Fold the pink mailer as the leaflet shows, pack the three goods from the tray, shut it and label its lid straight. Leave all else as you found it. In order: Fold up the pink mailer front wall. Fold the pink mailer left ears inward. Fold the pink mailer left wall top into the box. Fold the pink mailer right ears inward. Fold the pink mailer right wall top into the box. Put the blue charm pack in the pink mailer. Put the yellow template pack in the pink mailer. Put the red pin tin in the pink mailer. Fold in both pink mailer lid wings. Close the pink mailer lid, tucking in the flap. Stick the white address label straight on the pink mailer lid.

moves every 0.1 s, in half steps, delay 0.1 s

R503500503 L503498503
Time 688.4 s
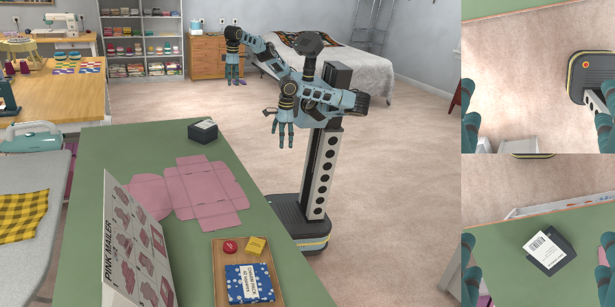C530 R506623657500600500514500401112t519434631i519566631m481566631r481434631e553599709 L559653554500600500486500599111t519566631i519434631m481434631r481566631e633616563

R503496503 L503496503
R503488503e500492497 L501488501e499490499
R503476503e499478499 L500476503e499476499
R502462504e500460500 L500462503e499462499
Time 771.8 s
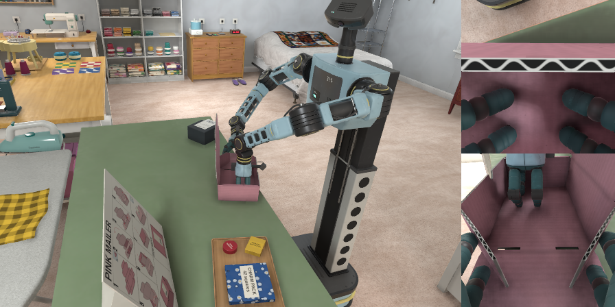C530 R515692576500534406400500500107t519438632i519562632m481556633r481444633e556628674 L520702530500600500500500400036t519526611i519474611m481474611r481526611e563603485

R501500445e500532476
R501500439t500502500i500497500e498534472
R501500436t500503500i500495500m500495500r500505500e497534470
R501500436t500505500i500493500m500493500r500506500e495534469
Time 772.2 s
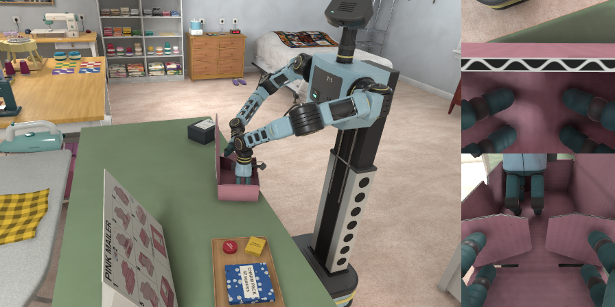C530 R515692568500534406400500499095t518444633i519555634m481551633r481449633e556632670 L520702530500600500500500400036t519526611i519474611m481474611r481526611e563603485

R499500435t500506500i500492500m500492500r500507500
R499500438t500506500i500491500m500491500r500509500
R500500441t500507500i500490500m500490500r500510500 Li500493503
R500500443t500508500i500489499m500489499r500512499
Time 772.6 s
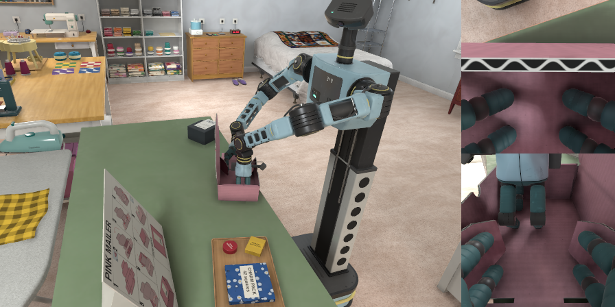C530 R515692557500534406400500499073t518453633i519542634m481541633r481459634e554638664 L520702530500600500500500400036t519526611i519474611m481473611r481526611e563603485

R500500457t500508499i500490498m500491498r500509498
Rt500502499i500498499m500500499r500501499
Rt500496499i500506499m500506499r500494499 Lr500505502
Rt500493500i500510500m500510500r500490500
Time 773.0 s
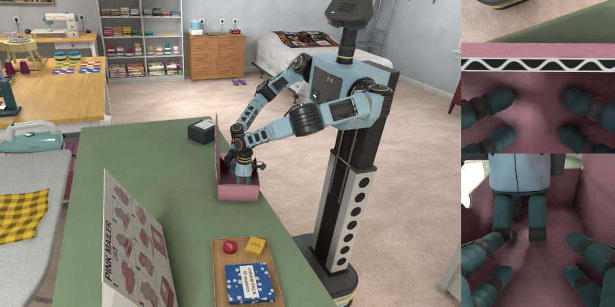C530 R515692552500534406400500500058t518460632i519534632m481535632r481465632e553639661 L520702530500600500500500400036t519526611i519474611m481473611r481526611e563603485

R500500497t500493500i500510500m500510500r500490500
Rt500494500i500509500m500508500r500492500
Rt500496499i500507499m500506499r500494499
Rt500497499i500506499m500505499r500495499
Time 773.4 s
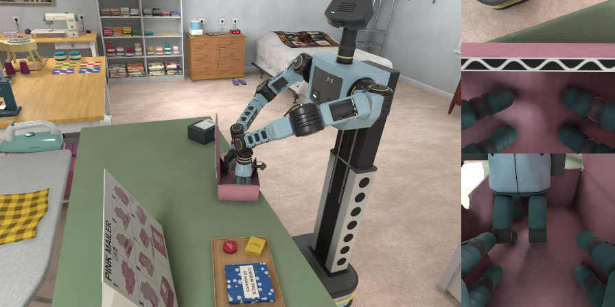C530 R515692552500534406400500500075t518453632i519544633m481545632r481455632e553639661 L520702530500600500500500400036t519526611i519474611m481473611r481526611e563603485

Rt500495499i500507499m500506499r500494499
Rt500493500i500510499m500508500r500492500
Rt500492500i500510499m500508500r500492500 Lt500505502
Rt500494500i500509499
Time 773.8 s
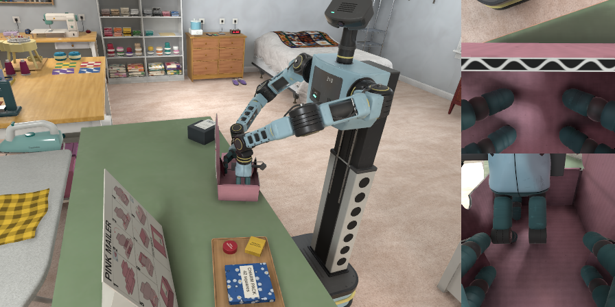C530 R515692552500534406400500500088t518447631i519551632m481553631r481447632e553639661 L520702530500600500500500400036t519526611i519474611m481473611r481527611e563603485

Rt500495499i500507499 Lr500504502
R499500510
R501500541i500504499
R501498571
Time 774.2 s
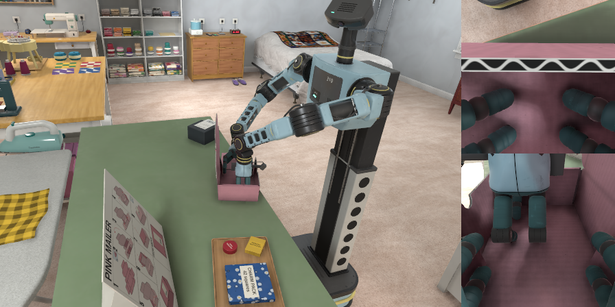C530 R515692553500534406400500500099t518442631i519558631m481556631r481444632e553639661 L520702530500600500500500400036t519526611i519474611m481473611r481526611e563603485

R501498592
R500498599
R498498601
R499496588t501500500i500501500e538478539
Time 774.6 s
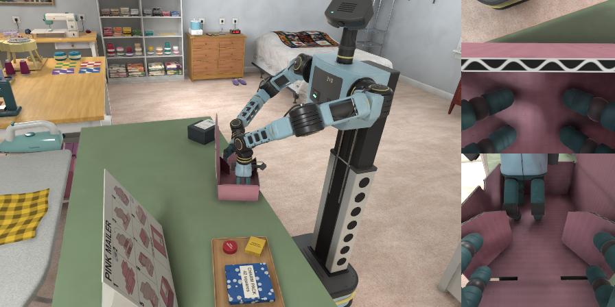C530 R515691568500534406400500500101t518441631i519559631m481557631r481444631e558636669 L520702530500600500500500400036t519526611i519474611m481473611r481526611e563603485

R499498558t500501501i500499501
R500500530i500498501
Lm500495502
Rt500501500i500498500
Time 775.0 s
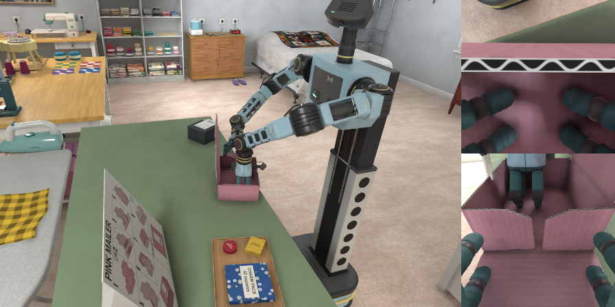C530 R515691577500534406400500500100t519442631i519558631m481557631r481444631e562633674 L520702530500600500500500400036t519526611i519474611m481473611r481526611e563603485

hold
Li500494503
R500500497
hold
R497502497
hold
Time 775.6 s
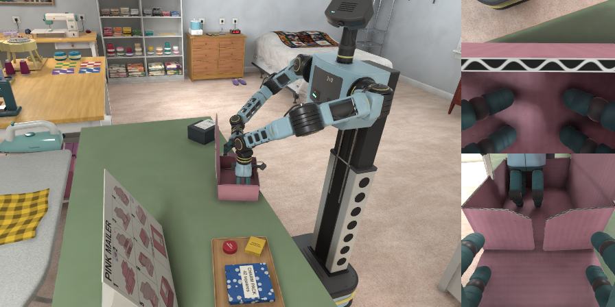C530 R515691578500534406400500500098t519443631i519557631m481557631r481444631e562633674 L520702530500600500500500400036t519526611i519474611m481473611r481526611e563603485

hold
hold
R507492517499492526500t500503500i500497500m500497500r500502500
R513482536497484551500t500511500i500488500m500489500r500511500e535492524
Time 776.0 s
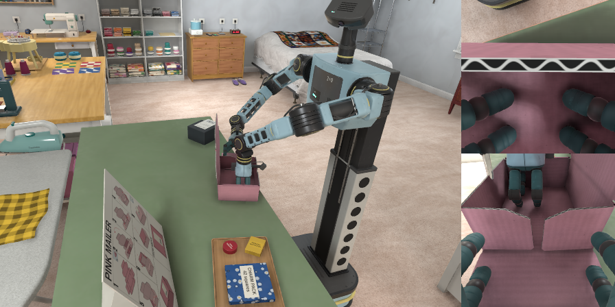C530 R515691578500534406400499499097t519443631i519557631m481557631r481444631e563633674 L520702530500600500500500400036t519526611i519474611m481473611r481526611e563603485

R520476553497478570500t500511500m500489500e550488531
R520474558496476577500t500511497i500489496m500489497r500510498e558490531
R522474560496476580500t500511488i500488488m500489489r500510490e558490528
R520478561495476581500t500515484i500485484m500485484r500513485
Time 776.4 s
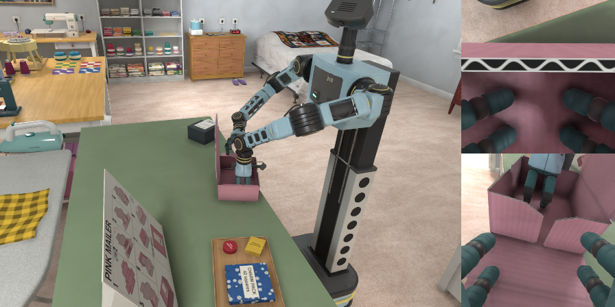C530 R517688585499533405406468490074t519455631i519545631m481546631r481454631e569631678 L520702530500600500500500400036t519526611i519474611m481474611r481526611e563603485

R520482561495476581500t500508494i500494497m500493496r500508495e562502515
R520488558495474581500i500494498m500493498r500508498e560508508
R520492558495474581500t500502496i500496495m500496494r500505494
R522496560495476581500i500498493m500498493r500503493
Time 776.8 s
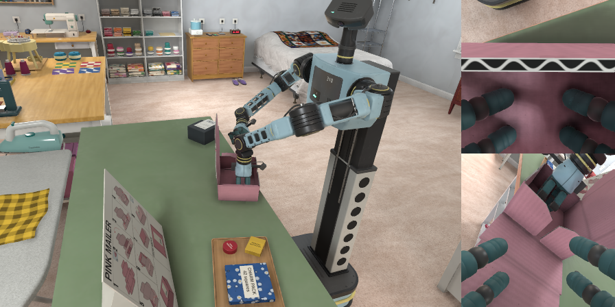C530 R521684595498529404431430480051t519467620i519534622m481534622r481465622e578631681 L520702530500600500500500400036t519526611i519474611m481474611r481526611e563603485

R520498561495476581500i500498494m500499494r500501494
R520504558496476580500t500500499i500499499m500499499r500500499
R518530551497478570500t500500499i500499499m500499499r500501498e527524484
R515562540498482560500e511538472
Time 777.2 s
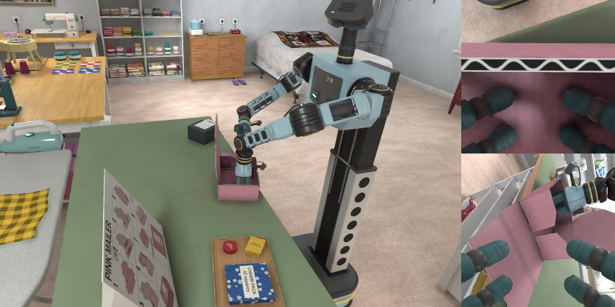C530 R524684605499526403472407476045t519469615i519530615m481531615r481469616e587632681 L520702530500600500500500400036t519526611i519474611m481473611r481526611e563603485

R508598524498488538500i500500499
R505624507
R503638494
R502636489 Lt500505503
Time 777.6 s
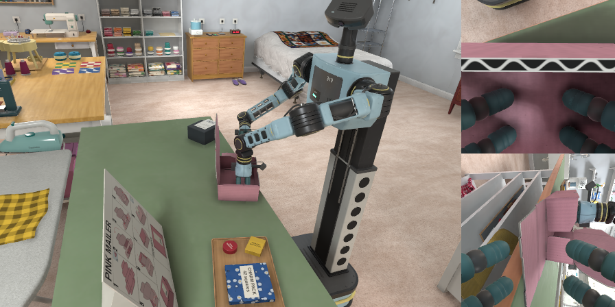C530 R526700610500523403500403477044t519470614i519530614m481530615r481470614e586644671 L520702530500600500500500400036t519526611i519474611m481473611r481526611e563603485

R502600489
hold
hold
hold
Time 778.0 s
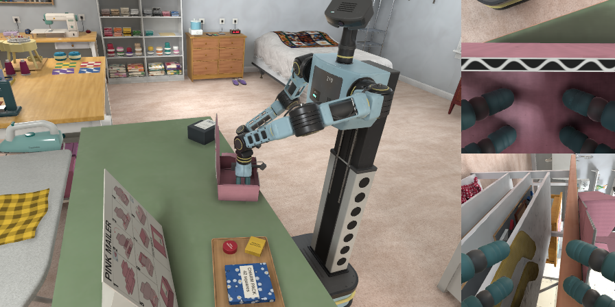C530 R526714609500523403500403477044t519470614i519530614m481530615r481470614e582650664 L520702530500600500500500400036t519526611i519474611m481474611r481526611e563603485

hold
hold
R498502472
R499500448
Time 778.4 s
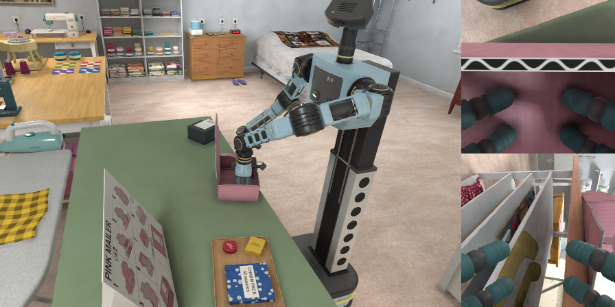C530 R526715609500524403500403476044t519470614i519530614m481530615r481470614e582650664 L520702530500600500500500400036t519526611i519474611m481474611r481527611e563603485

R498482442e509498502
R500458452e515486522
R501438466
R501426472503500500500
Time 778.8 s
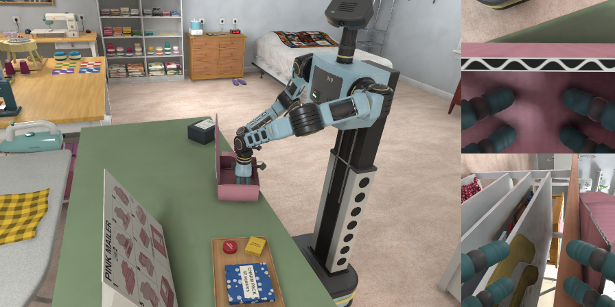C530 R526712601500524403500403476044t519470614i519530614m481530614r481470614e583650664 L520702530500600500500500400036t519526611i519474611m481474611r481527611e563603485

R500420473504500501500
R500418470507500501500
R498420466508500500500m500501500
R495422461508500500500
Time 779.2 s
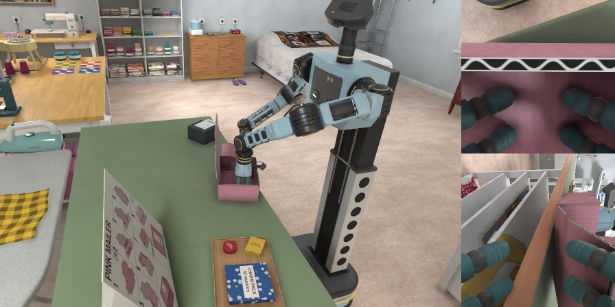C530 R526699597500527404500404473044t519470614i519530614m481530614r481470614e587644671 L520702530500600500500500400036t519526611i519474611m481474611r481527611e563603485

R492430452e484470526
R487438443
R486448434
R486456426497500500500 Lm500496502
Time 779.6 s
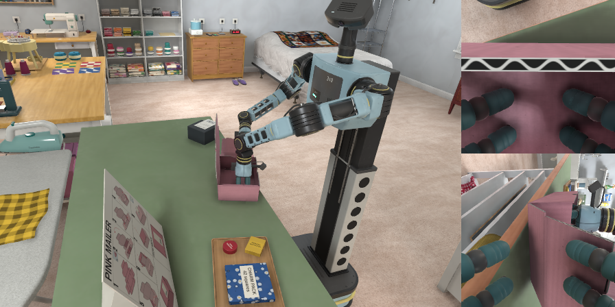C530 R525688589500531405500405469044t519470614i519530614m481530614r481470614e585639676 L520702530500600500500500400036t519526611i519474611m481474611r481527611e563603485

R484466422494500500500
R484476419
R486484417
R487490419503500500500 Lt500504502
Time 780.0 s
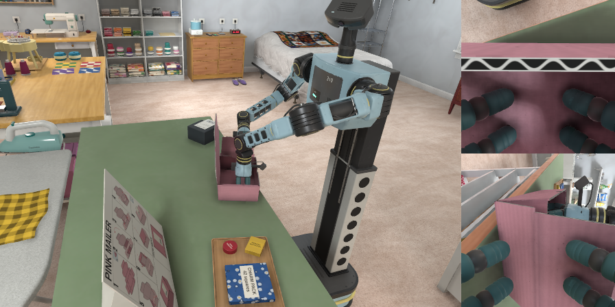C530 R523683577500528404500404472044t519470614i519530614m481530614r481470614e581642673 L520702530500600500500500400036t519526611i519474611m481474611r481527611e563603485

R492496428518500500500
R495500439533500500500
R497502452545500500500 Lr500503502
R499502462548500500500
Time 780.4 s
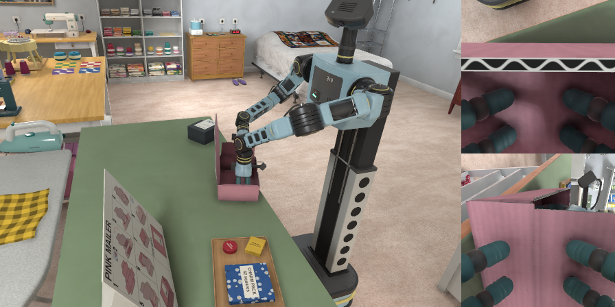C530 R521682566501538408500408462043t519470614i519530614m481530614r481470614e574643669 L520702530500600500500500400036t519526611i519474611m481474611r481527611e563603485

R500504470551500500500m500502501
R499506477551500500500
R498510485552500501500i500502501
R497512489552500501500
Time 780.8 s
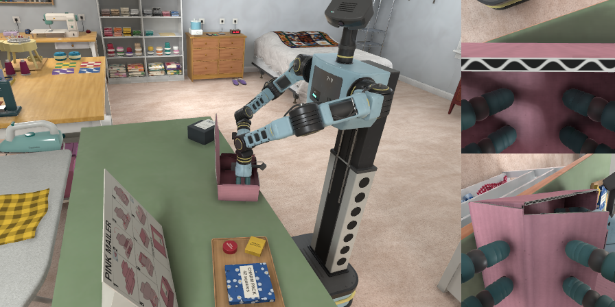C530 R522683562501561421500421439043t519470614i519529614m481530614r481470614e563639669 L520702530500600500500500400036t519526611i519474611m481474611r481527611e563603485

R498512490554502500500
R498512490554502500500m500502501
R497512492554502500500m500502501
R498514493554500500500
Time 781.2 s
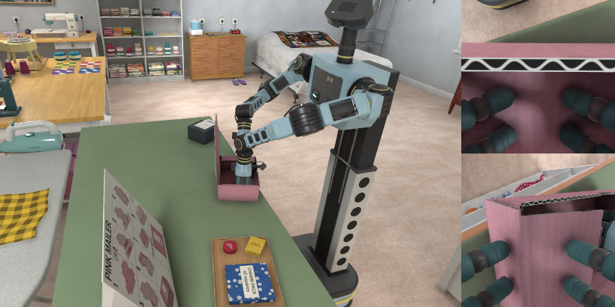C530 R521685561500581441500441419044t519470614i519530614m481530614r481470614e556640663 L520702530500600500500500400036t519526611i519474611m481474611r481527611e563603485

R500516494554500500500
R501516496552500499500i500501501
R501518496552500499500
R500522497552500499500
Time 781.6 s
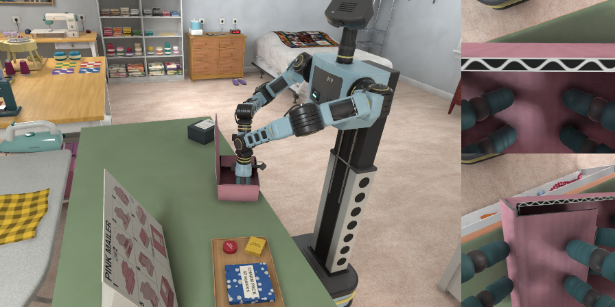C530 R521688561500594467500467406044t519470614i519531614m481531615r481470614e548642652 L520702530500600500500500400036t519526611i519474611m481474611r481526611e563603485

R500528497552500501500
R501532499550500502500m500501500
R500526500537500501500
R500516500
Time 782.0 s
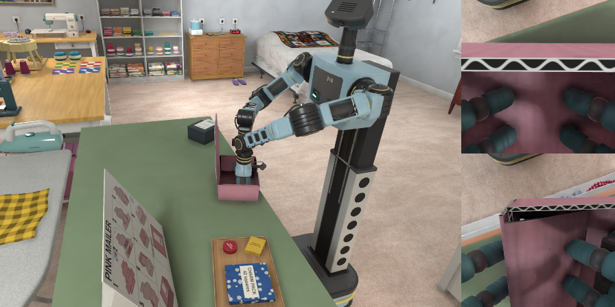C530 R521693561500600496500496400045t519470614i519531615m481531615r481470614e542643637 L520702530500600500500500400036t519526611i519474611m481474611r481526611e563603485

Rm500501500
Rm500501500
hold
Ri500500499m500501500
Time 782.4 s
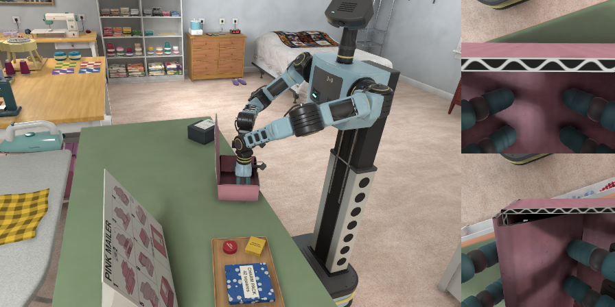C530 R521693562500600500500500400044t519470614i519531615m481530614r481470614e542643635 L520702530500600500500500400036t519526611i519474611m481474611r481526611e563603485

R500506500t500504497i500501500m500501500r500504497
R500510503i500501500m500501500
R500516506t500503497i500501501m500501500r500503497
R499518507t500499500r500503497
R500522508t500498502m500501501r500503498
